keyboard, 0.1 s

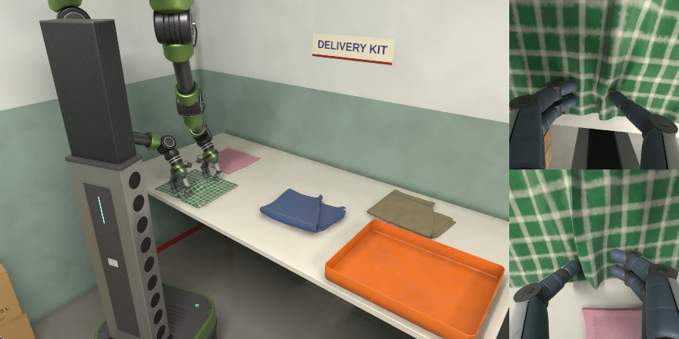R -236 886 1787, 0 100 0, -77 0 63, 38, tips 0 -27 146, 12 29 147, -12 28 147. L -366 886 1626, 0 100 0, 78 0 -63, 42, tips 0 29 145, 12 -30 146, -12 -30 146. Base. Camera 1704, -1 43 90, 100 2 0

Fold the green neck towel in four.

R> x9 thumb 0 2 0 index 0 -2 0 middle 0 -2 0 L> f1 x7 thumb 0 -1 0 middle 0 1 0
